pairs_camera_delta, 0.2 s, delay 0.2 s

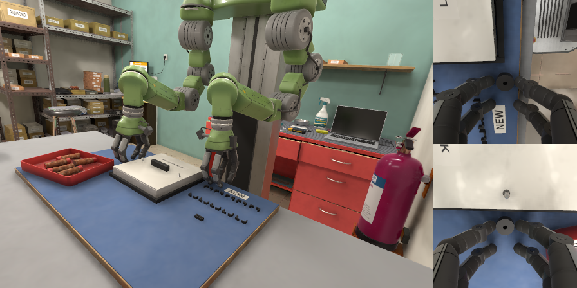R -284 50 738, -16 93 33, -56 19 -81, 25, tips 19 -19 146, 18 22 147, -18 20 147, -18 -20 147. L 11 102 648, -2 97 23, 64 -16 75, 26, tips 19 20 147, 18 -23 147, -18 -21 147, -18 21 147. Base. Camera 314, 9 -96 -28

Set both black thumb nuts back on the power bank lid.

R: position x=+0 y=+1 z=+1 rotation rx=+0.2 ry=+0.0 rz=+0.0 grip=-22 thumb thumb_x=+0 thumb_y=+18 thumb_z=-7 index index_x=+0 index_y=-27 index_z=-11 middle middle_x=+0 middle_y=-25 middle_z=-11 ring ring_x=+0 ring_y=+26 ring_z=-11 | L: position x=+1 y=+1 z=+1 rotation rx=+0.1 ry=+0.1 rz=-0.2 grip=-24 thumb thumb_x=+0 thumb_y=-19 thumb_z=-7 index index_x=+0 index_y=+28 index_z=-11 middle middle_x=+0 middle_y=+26 middle_z=-10 ring ring_x=+0 ring_y=-26 ring_z=-10 | base forward=+0 left=+0 turn_left=+0.0
